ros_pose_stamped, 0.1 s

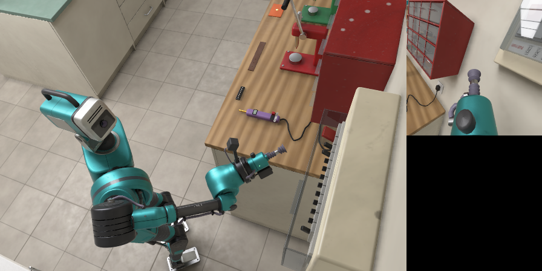R 483 -352 1382, 97 -4 23, -16 -81 56, 40. Camera 236 -724 2150, 8 55 -83, 91 -37 -15
pose: {position: {x: 0.4826, y: -0.3515, z: 1.3816}, orientation: {x: 0.593, y: 0.175, z: 0.745, w: 0.250}}
gripper: {position: 0.0400}

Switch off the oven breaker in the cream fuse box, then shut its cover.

pose: {position: {x: 0.4586, y: -0.3942, z: 1.3996}, orientation: {x: 0.529, y: 0.078, z: 0.779, w: 0.328}}
